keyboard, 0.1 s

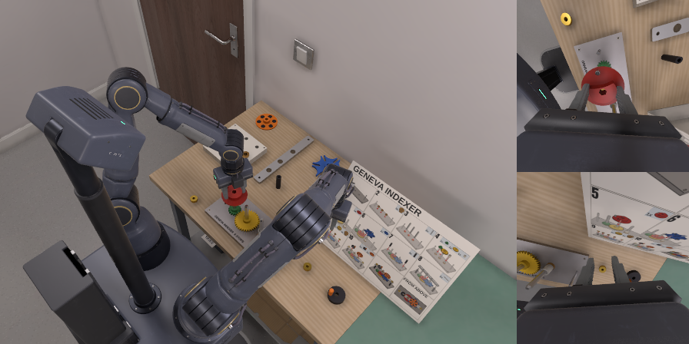R 211 1150 699, 0 100 0, 90 0 -44, 32. L -72 1136 805, -1 100 0, 91 0 41, 49. Base. Camera 1292, 0 79 61, 100 0 0

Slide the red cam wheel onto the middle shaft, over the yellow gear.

L> d6 s5 x9
